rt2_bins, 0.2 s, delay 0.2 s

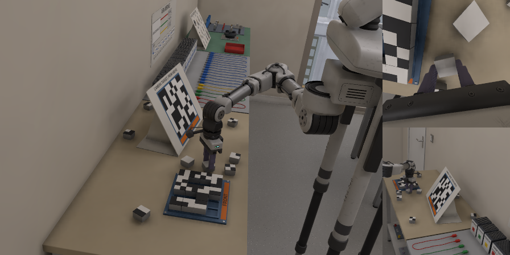R 584 -76 38, -1 0 -100, 48 -88 0, 40. Base. Camera 546 1118 818, 9 -88 -47, -99 -14 7

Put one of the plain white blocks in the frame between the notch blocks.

0 136 154 149 128 128 102 186 128 128 128
